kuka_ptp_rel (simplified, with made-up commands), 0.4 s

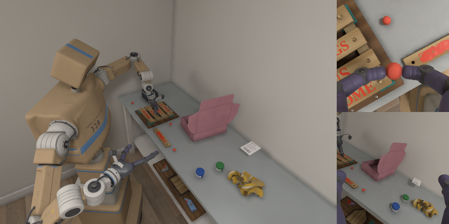R joints 6 55 35 129 -59 27 152, 370 -262 415, 51 86 -7, 83 -46 33, 126, tips 0 -74 146, 0 74 147. L joints 104 59 -110 125 -72 -16 -110, 379 353 135, 30 3 -95, 11 -99 0, 17, tips 0 18 130, 0 -15 130. Torso joints 527. Base. Camera 489 -800 1030, -2 79 -61, 100 5 3

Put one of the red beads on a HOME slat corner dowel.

R: PTP_REL {A1 -0.05, A2 -0.08, A3 -0.36, A4 -0.27, A5 0.03, A6 -0.07, A7 -0.45}
L: PTP_REL {A1 -4.67, A2 10.14, A3 -4.26, A4 7.86, A5 4.64, A6 -8.99, A7 -5.40}
L: GRIP(2.5)
SET_torso({t1 1.4})
